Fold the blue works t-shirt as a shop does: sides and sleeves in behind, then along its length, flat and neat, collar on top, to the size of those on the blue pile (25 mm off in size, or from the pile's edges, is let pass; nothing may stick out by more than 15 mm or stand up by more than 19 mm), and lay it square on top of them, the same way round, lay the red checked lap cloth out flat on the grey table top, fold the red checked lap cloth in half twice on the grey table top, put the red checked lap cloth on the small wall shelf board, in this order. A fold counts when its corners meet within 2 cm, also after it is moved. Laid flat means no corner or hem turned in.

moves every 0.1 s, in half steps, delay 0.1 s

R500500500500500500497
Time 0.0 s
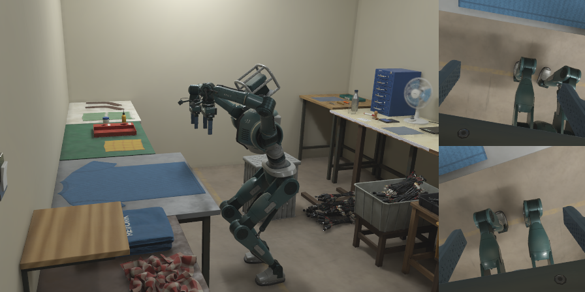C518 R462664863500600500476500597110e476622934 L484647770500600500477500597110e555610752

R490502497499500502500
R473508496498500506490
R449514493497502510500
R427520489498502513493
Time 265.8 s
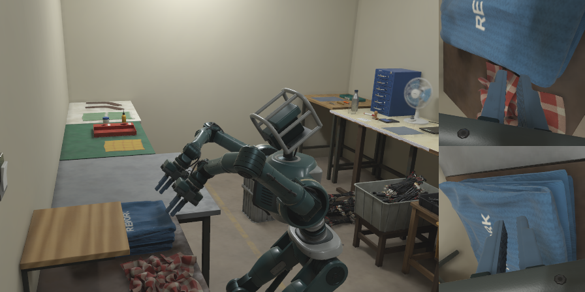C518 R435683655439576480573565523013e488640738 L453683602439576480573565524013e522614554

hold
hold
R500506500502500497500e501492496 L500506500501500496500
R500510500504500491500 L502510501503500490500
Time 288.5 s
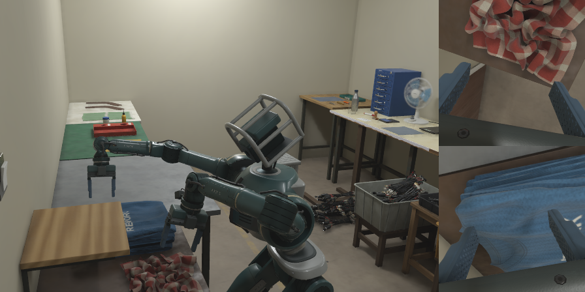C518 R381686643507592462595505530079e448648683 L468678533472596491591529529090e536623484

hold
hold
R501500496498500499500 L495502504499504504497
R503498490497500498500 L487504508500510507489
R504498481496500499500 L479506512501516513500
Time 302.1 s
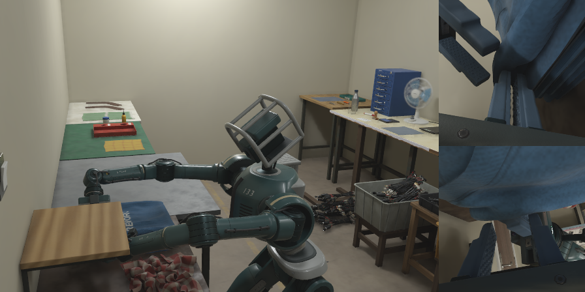C518 R392691581524562425595500531038e442662661 L390697576435527572518596480005e488651512

R500512500
R498512499
R498512499
R500512500
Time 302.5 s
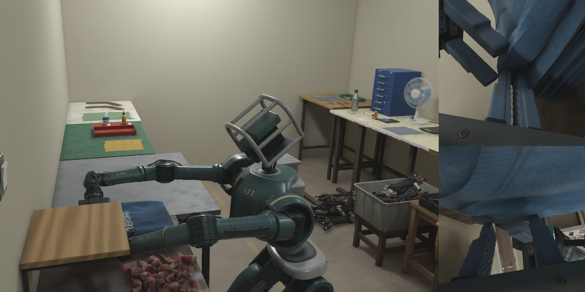C518 R392693581524562425595500531038e442663661 L390697576435527572518596480005e488651512

R500510500
R500512500
R500512500
R500512500
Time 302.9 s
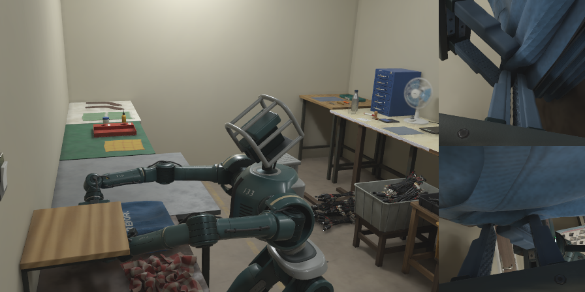C518 R392696580524562425595500531038e442664661 L390697576435527572518596480005e488651512

R500512500
R500510500
R500508500
hold
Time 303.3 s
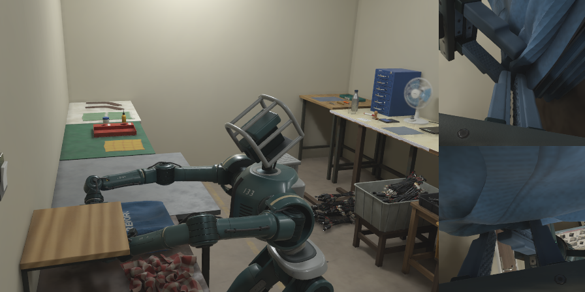C518 R392698580524562425595500531038e442665661 L390697576435527571518596480005e488651512

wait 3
R500504500502500501500
hold
L501500498
L502500494
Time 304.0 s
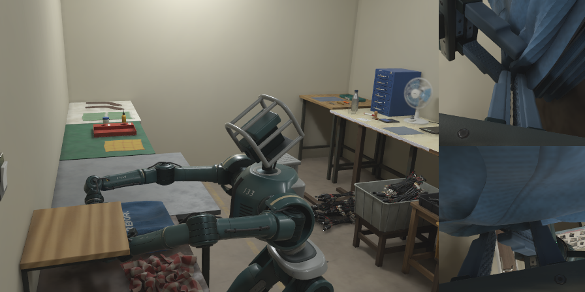C518 R392698580524562425595500531038e442666661 L390697576435527571518596480005e488651512

L505500486
L507502480500500500506
L508502479
L508502479499502502515
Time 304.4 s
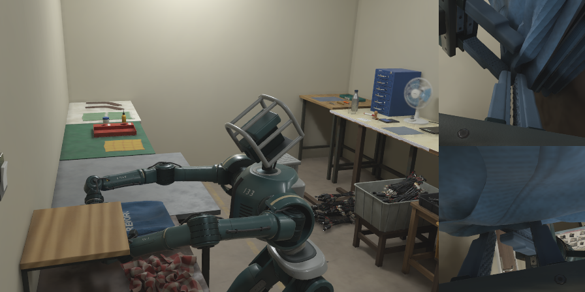C518 R392698580524562425595500531038e442666661 L391697573435527571518596480008e489650510

L508502479
L508502481500500500516
L510500483
L510500483500500500516
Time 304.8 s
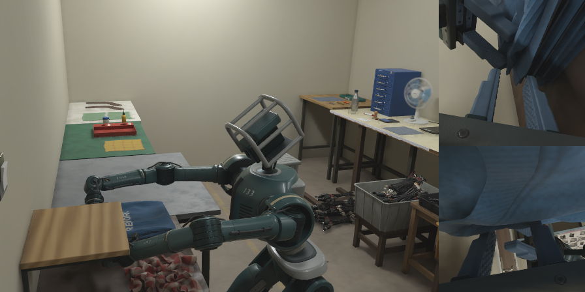C518 R392698580524562425595500531038e442666661 L393698569436527572517596480031e491650506

L509502484
L510502483500500500516
L510502483
L508502481500500500509
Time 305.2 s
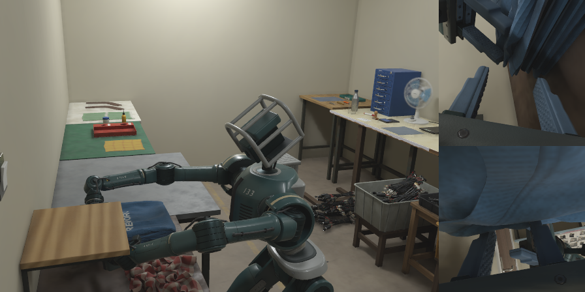C518 R392698580524562425595500531038e442666661 L395698565436527572517596480056e493650503

L508502486
L505502489
L503500492
hold
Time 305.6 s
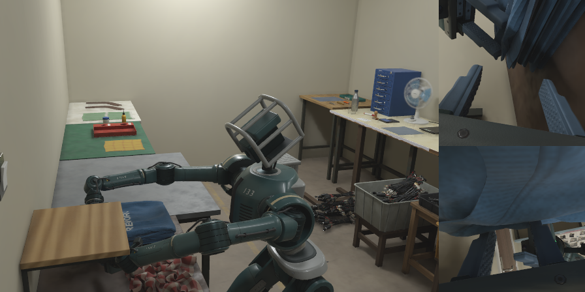C518 R392698580524562425595500531038e442666661 L397698562435527572517596480065e495650501

hold
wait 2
R499496502
R499490502
R499480504
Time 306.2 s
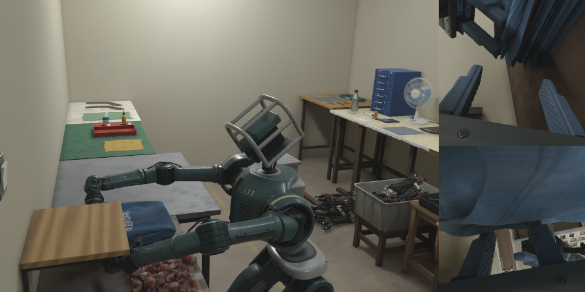C518 R392697581524562425595500531038e442665661 L397698561435527572517596480065e496650500

R499472504500500500509
R503470510
R508474513502500501522
R509478519
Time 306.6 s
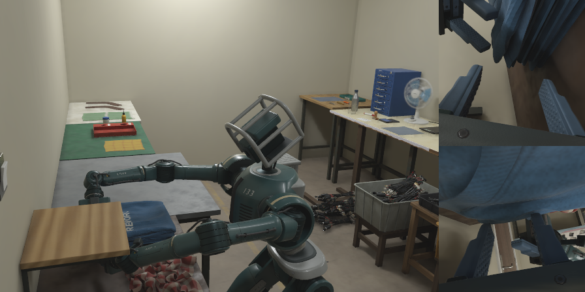C518 R392692582524562426595500531047e442663662 L397698561436527572517596480065e496650501

R511482520500500500519e505486531
R512484521 L500502500
R512482521500500500511
R510486517
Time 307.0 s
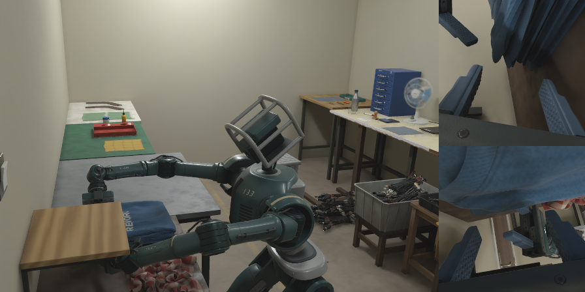C518 R395688587524563426595500531078e443660670 L397698562436527572517596480065e496650501

R506490512 L500500500
hold
hold
hold
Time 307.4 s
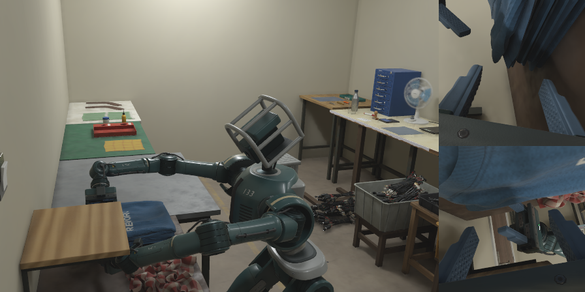C518 R396686589524563426595500531080e444659672 L397698562436527572517596480065e496650501

hold
R496500512502500501500
R491498526506500502497
R483496544511500505500
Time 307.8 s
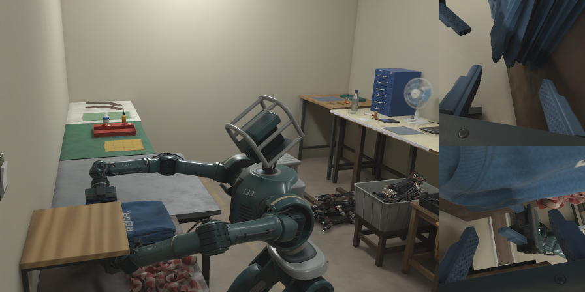C518 R396686590523564427595500531079e444659672 L397698562436527572517596480065e496650501

R479496557515500506500
R478496563517500507500
R476494561517500507495
R476494561515500506500
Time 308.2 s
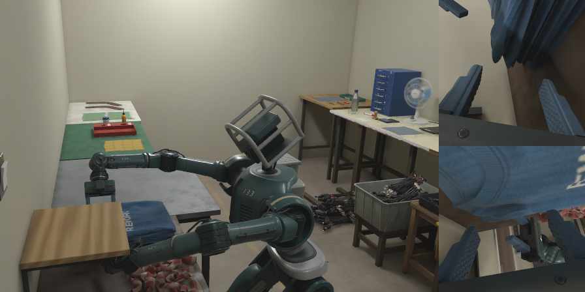C518 R390684604520574435595502531072e445655675 L397698562436527572517596480065e496650501

R476494564517500507500
R476496564517502507500
R476494561517502507495
R477502560521500508500
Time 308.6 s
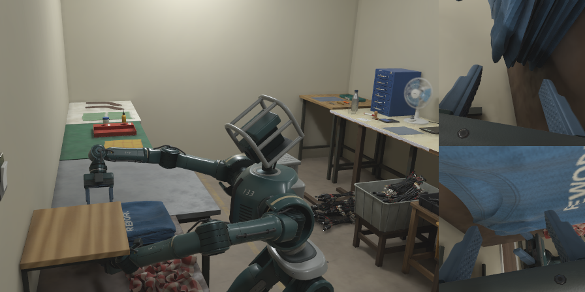C518 R386683616516581443595503530068e445652675 L397698562435527572517596480065e496650501

R478506555526500509497
R478508555527500510500
R477508557529500511497
R477510557530502509500
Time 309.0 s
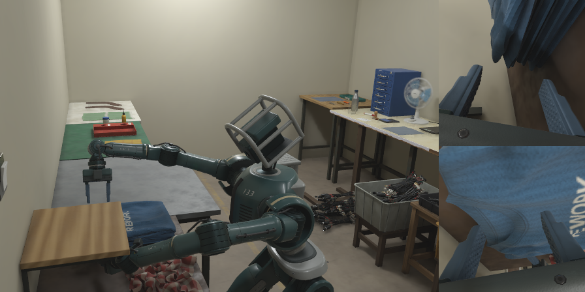C518 R381684629510591459595503531061e445649674 L397698562435527572517596480065e496650501

R477508557529502508496
R477506557529500508500
R478508555527500510500
R481514548529502511500
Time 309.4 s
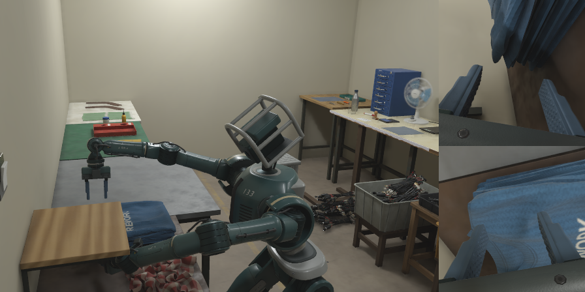C518 R376686641504598480595503531057e445646670 L397698562435527572517596480065e496650501

R484520540529502511500
R486526530529500508500
R487534522529500508500e500498497
R491544513526500509500
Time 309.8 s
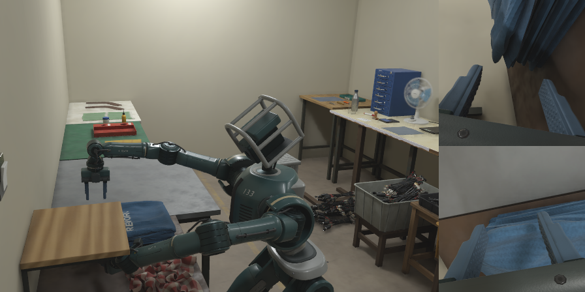C518 R372691650497600501595503531057e445646670 L397698562436527572517596480065e496650501

R494546508521500508500
R498542503515502506500
R500530500509502504500
R501516498506500502500
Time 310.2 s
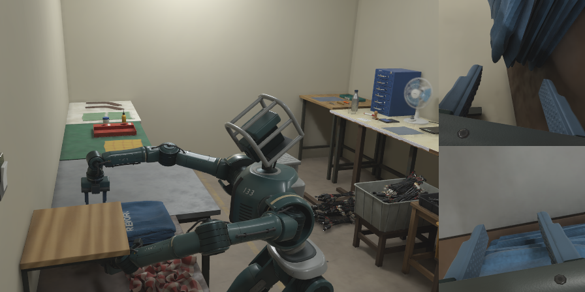C518 R371701651491598517595503531057e445648671 L397698562435527572517596480065e495650500

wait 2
R500500500
hold
R501500498
R502500494
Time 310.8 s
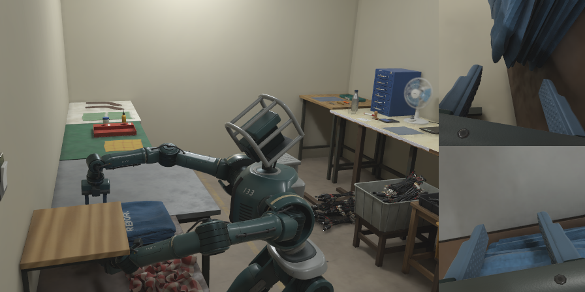C518 R371702651491598518595503531057e445648671 L397698562436527572517596480065e495650500

R503500492
R503500490
R503500490
R504502488
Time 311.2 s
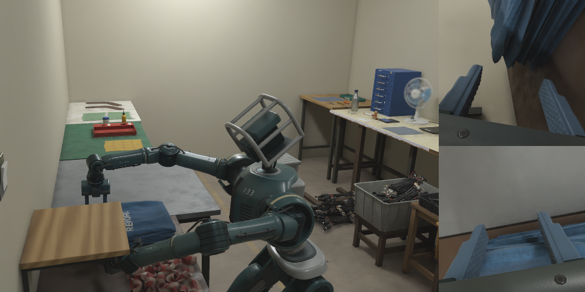C518 R372702649491598518595503531057e445648671 L397698562435527572517596480065e495650500

R504502488
R504500488
R505500489500500500497
R505500489
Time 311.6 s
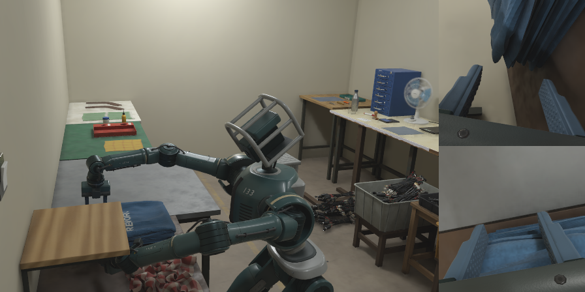C518 R373702647491598518595503531057e445648670 L397698562436527572517596480065e495650500

R503498490
R503494490
R504492491
R503494492
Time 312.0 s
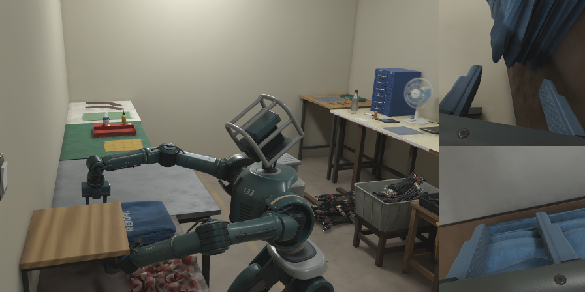C518 R374701644491598518595503531054e445647669 L397698562436527572517596480065e495650500

R503496490
R503496490498500499503
R504496491
R503498492500500500500
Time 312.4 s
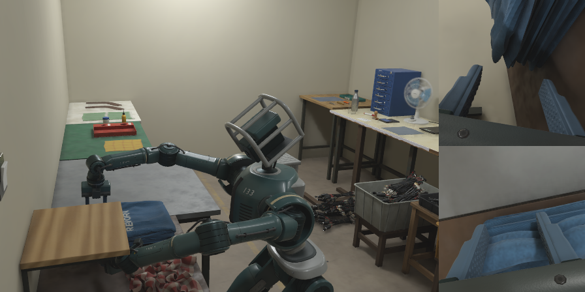C518 R374700642491598517595503531057e445647668 L397698562435527572517596480065e495650500

R502498494500500500497
R501498496
hold
hold
